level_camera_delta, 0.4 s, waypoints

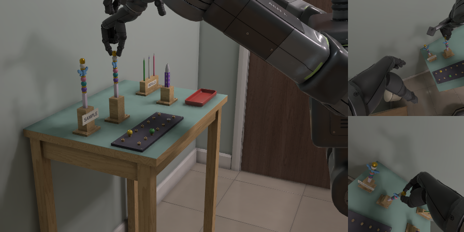R -176 293 1299, 0 100 0, -91 0 42, 3, tips 15 34 125, 16 60 126, 7 44 74, -10 40 66, -22 41 59. L -83 130 1015, 0 100 0, 97 0 -26, 96, tips 15 12 123, 21 -106 124, 4 -106 125, -13 -107 122, -28 -104 102. Camera 507, 0 36 93, 100 -1 0

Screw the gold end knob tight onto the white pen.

R500500500500500500506t498496500i501505500m500500500r500500499l500500500 L500500500500500500500
